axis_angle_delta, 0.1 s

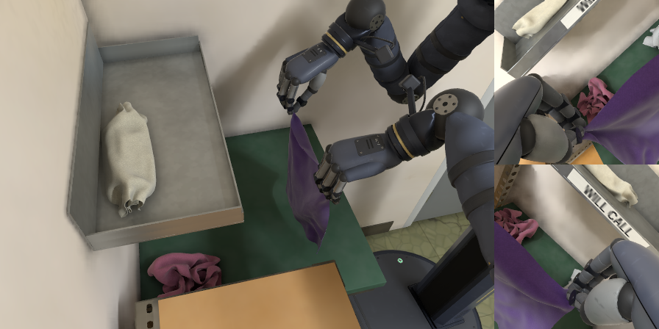R 445 -261 291, 17 2 -98, 98 12 17, 0, tips 17 50 121, 16 58 126, 4 52 124, -13 49 122, -27 51 109. L 456 -54 289, 17 -5 -99, -95 26 -17, 0, tips 13 -49 120, 17 -59 126, 4 -54 125, -12 -50 122, -28 -52 110. Camera 713 286 818, -18 -62 -76, -96 28 -1

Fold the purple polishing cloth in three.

right position: 0.0 0.0 0.2; thumb: 0.3 2.2 -1.3; index: 0.3 -2.1 -0.9; middle: 0.1 -0.7 -0.4; ring: 0.0 0.0 0.0; little: 0.0 0.0 0.0
left position: 0.0 0.0 0.4; rotation: 0.46 -0.89 0.00 0.7; thumb: 0.5 -2.2 -1.2; index: 0.2 2.1 -0.9; middle: 0.1 0.8 -0.4; ring: 0.0 0.0 0.0; little: 0.0 0.0 0.0
